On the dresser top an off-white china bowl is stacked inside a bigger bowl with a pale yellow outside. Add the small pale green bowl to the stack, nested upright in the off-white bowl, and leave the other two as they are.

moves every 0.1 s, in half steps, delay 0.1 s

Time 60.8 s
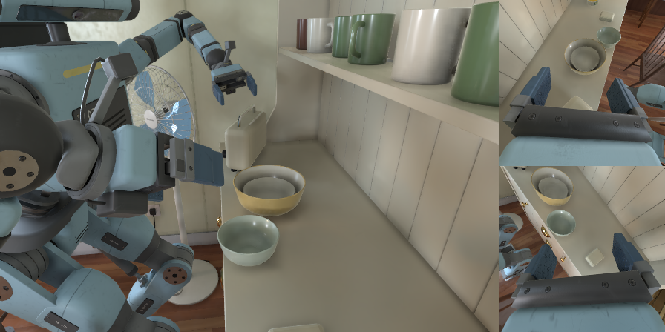C526 R486542330557551564582457461094e394587270 L498546466539545420408518465094e439497590

hold
L498504489502500501500
L495510470506502500500e535520488
L493518446511504500500e563522471
L491528424515506499500
L488532409520508499500
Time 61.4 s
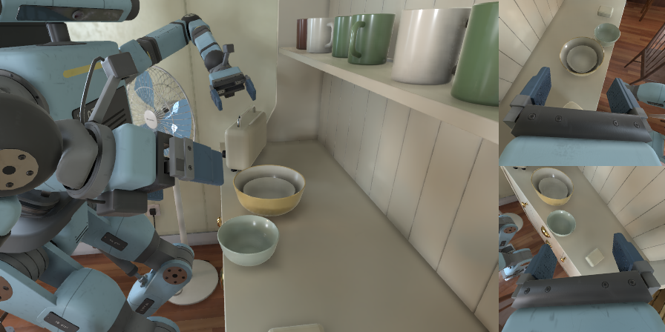C526 R486542330557551564582457461094e394587270 L496550455537551423407520469094e452501584

L486534404520508499493e599492410
L486534404519508501500e593486399
L485534406519508501490e585484392
L485534406520508499500e577482384
L488534405520506499490e568482376
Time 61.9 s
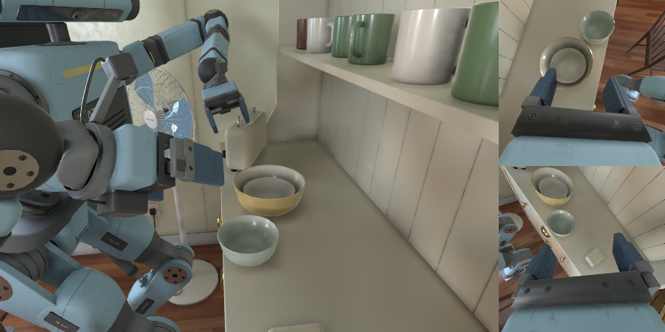C526 R486542330557551564582457461094e393587270 L493560428531566431405525481077e478497555

L488536405520506499500e556482372
L487536407519508501490e544482371
L486538409519508501500e535484372
L488538409520508499490e526488368
L489540408520508499500e517492369
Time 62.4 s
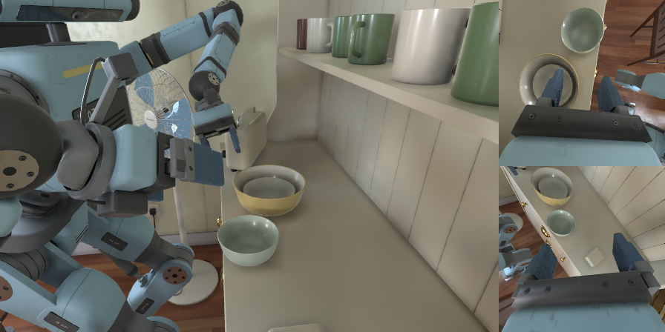C526 R486542330557551564582457461094e394587270 L489570402526578443404527493047e490493518

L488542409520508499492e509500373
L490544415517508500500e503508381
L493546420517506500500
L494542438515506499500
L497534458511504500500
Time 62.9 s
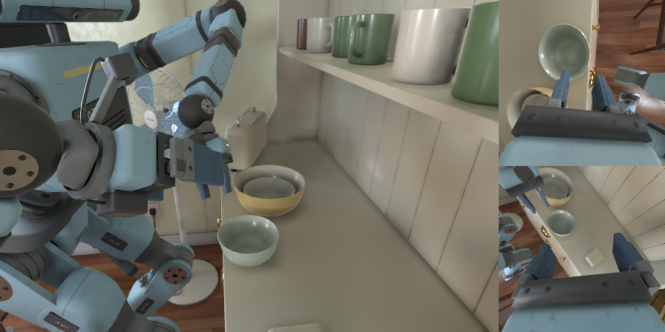C526 R486542330557551564582457461094e394587270 L487583379523587456404528505039e491495487

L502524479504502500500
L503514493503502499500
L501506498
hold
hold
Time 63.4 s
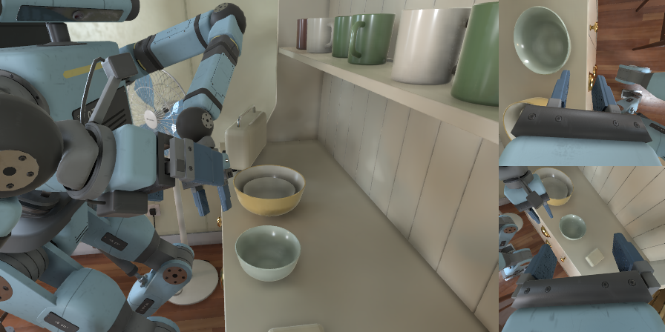C526 R486542330557551564582457461094e394587270 L487586376523588458404528507039e491498482

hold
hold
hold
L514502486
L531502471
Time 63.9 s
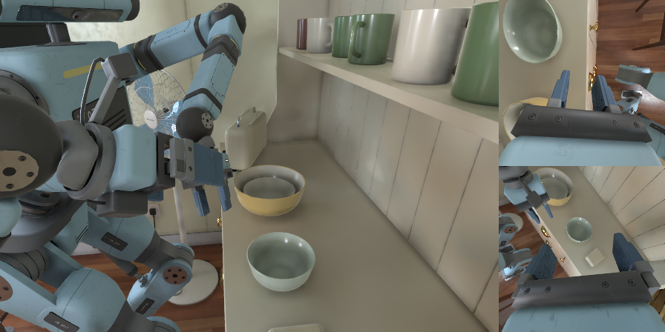C526 R486542330557551564582457461094e394587270 L489587375523588458404528507039e491499481

L543502455
L553502448
L543502455e497518469
L531500469e498512478
L517500483
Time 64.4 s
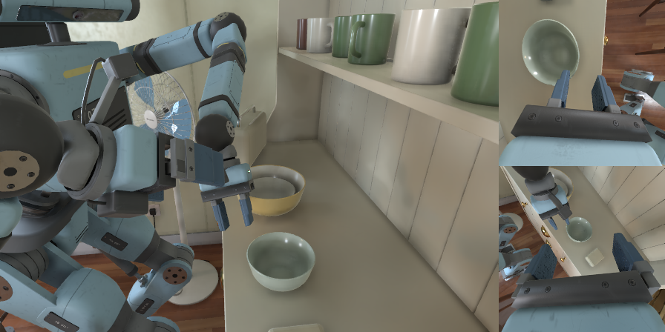C526 R486542330557551565582457461094e394587271 L500587363522588458404528507039e491505474

L510500491
hold
hold
hold
L505512491
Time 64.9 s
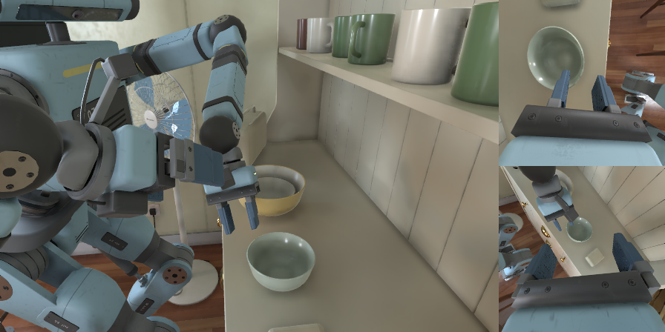C526 R486542330557551565582457461094e393587271 L501587362523588458404528507039e491505473

L513526484
L517540479
L517548479e504552480
L510540485e506554490
L505528491e505540498
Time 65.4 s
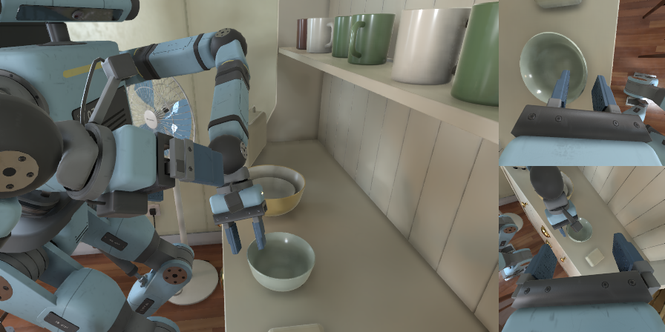C526 R486542330557551565582457461094e394587270 L505597357522588458404527507039e492517468

L504516495e503524499
L501510498
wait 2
L500500500
hold
L500500500500500500489
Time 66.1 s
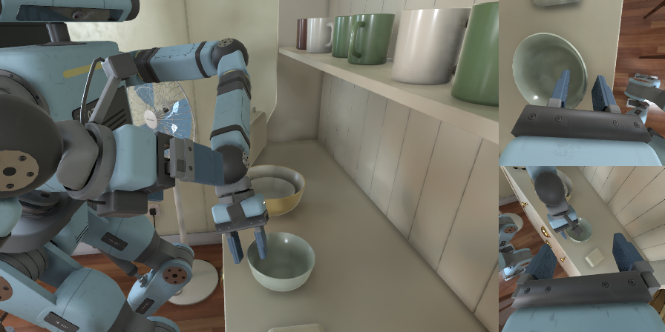C526 R486542330557551565582457461094e394587270 L505600356523588458404528507039e492520468

L499500502
L497500503500500500461
hold
hold
hold
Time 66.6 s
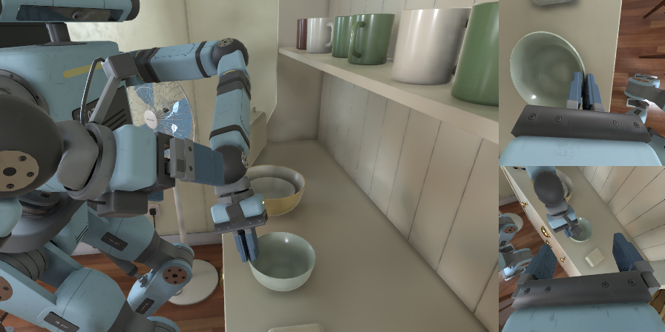C526 R486542330557551565582457461094e394587270 L505600357522588458404527507007e493520468

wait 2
L500480504
L501458509
L500432517500496500500
L498416527500492500500
L500412545500488500500
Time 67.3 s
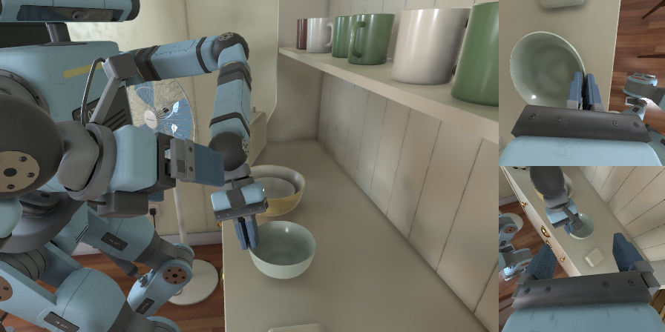C526 R486542330557551565582457461094e394587270 L505589360523588459404527505007e493511474

L500420560499486502500e498432559
L500436577499484502500
L499454590500484500500
L500472599500484500500
L501488603501484503500
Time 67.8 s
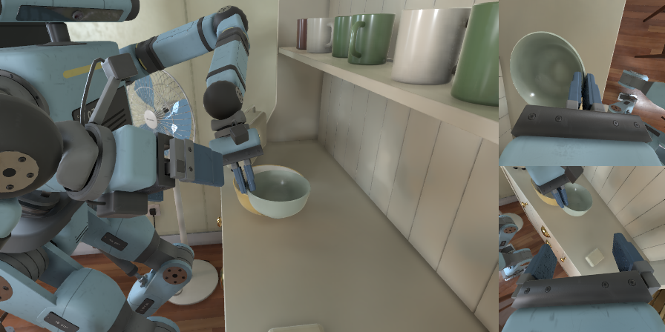C526 R486542330557551565582457461094e394588270 L505571380527588462404526491007e492496494

L500498605501484503500e494474588
L501504603501484503500e491478584
L499516596499484502500e490490575
L500532584500486500500
L500536556
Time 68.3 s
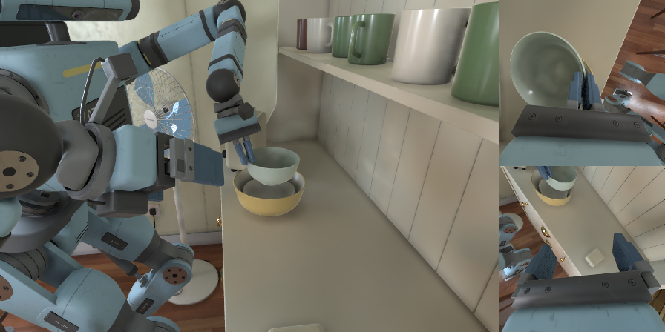C526 R486542330557551565582457461094e394588270 L504573407530589466406523476007e490493517

L499532530502498501500
L499524513
L500514504
hold
hold
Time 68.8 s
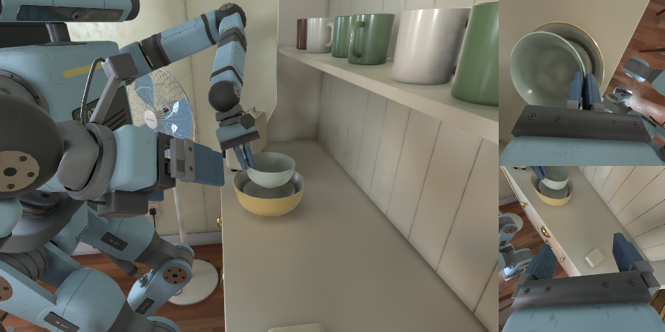C526 R486542330557551565582457461094e394587270 L504580414530590468406522474007e491496519

hold
L500516500
L500536500
L500550500e511528487
L500556500e512532485
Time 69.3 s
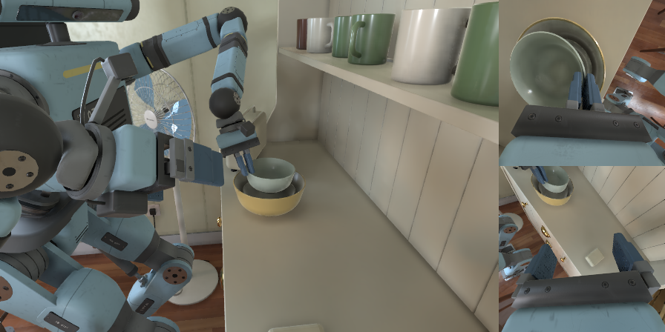C526 R486542330557551564582457461094e394587270 L504587414530590468406522474007e493500518

L500544500e510528491
L499530502e506520496
L499516502500500500500e503508499
L500508500
hold
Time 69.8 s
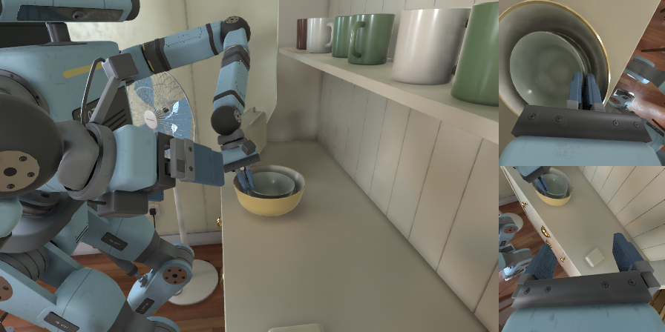C526 R486542330557551564582457461094e394587270 L504595414530590467406522474007e494505516

hold
hold
L500500500500500500510
L500500500500500500509
hold
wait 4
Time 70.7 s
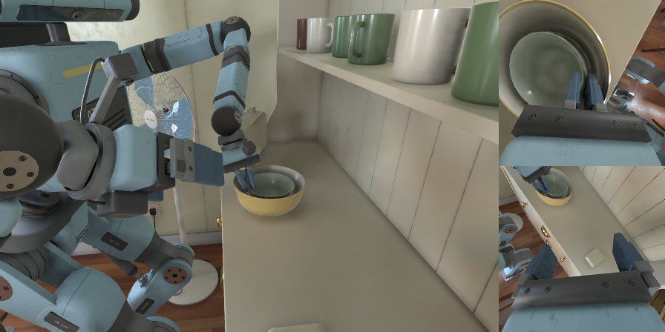C526 R486542330557551565582457461094e394587270 L504595413530590467406522474016e494505516

hold
L497492503
L493478506
L489458513500500500507
L481440521e482456529
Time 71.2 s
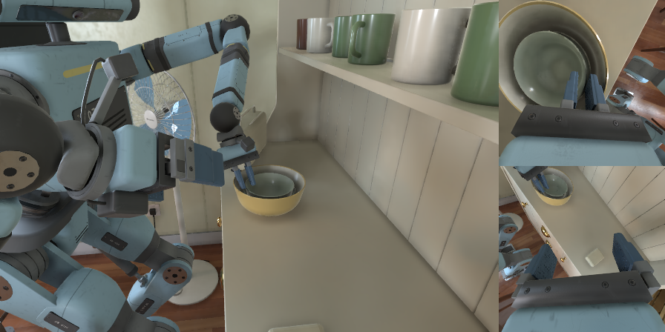C526 R486542330557551565582457461094e394587271 L503590415530590467406522474016e493502519

L473430530500500500540e475446537
L462426541500500500540e470446550
L454430551500500500540e464450559
L450438558500500500531e461454562
L453450550e463464556
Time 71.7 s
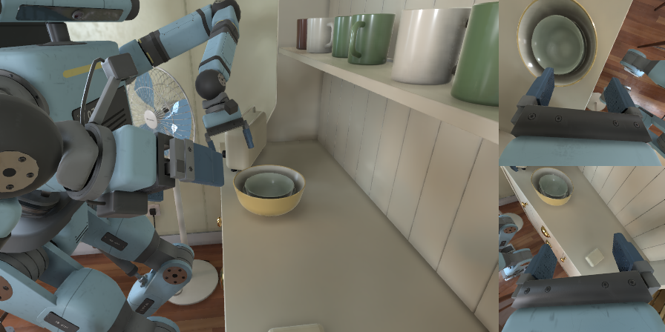C526 R486542330557551565582457461094e394587271 L492571427530589467406522474094e484488533

L463462539e470474544
L478478524
L492490510
hold
hold
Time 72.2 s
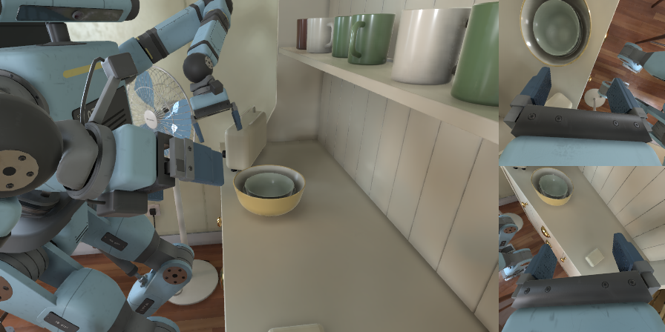C526 R486542330557551565582457461094e394587270 L486565433530589467406522474094e479484540

hold
hold
hold
hold
hold
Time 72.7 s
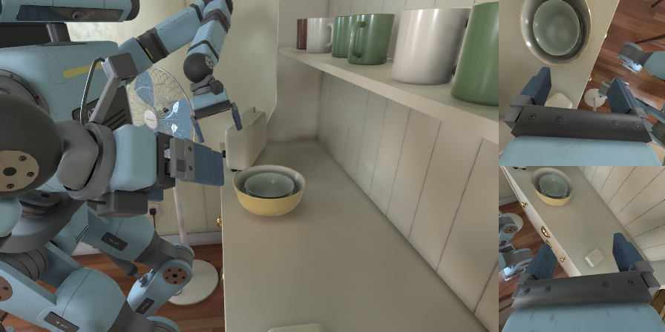C526 R486542330557551565582457461094e394587270 L487565433530590467406522474094e479484540

hold
hold
hold
hold
hold
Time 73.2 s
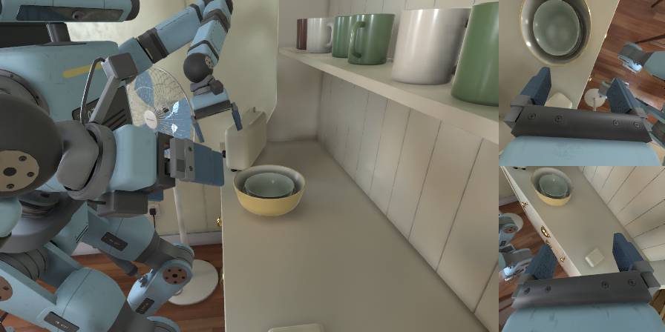C526 R486542330557551565582457461094e394587270 L487565433530590467406522474094e479484540

done
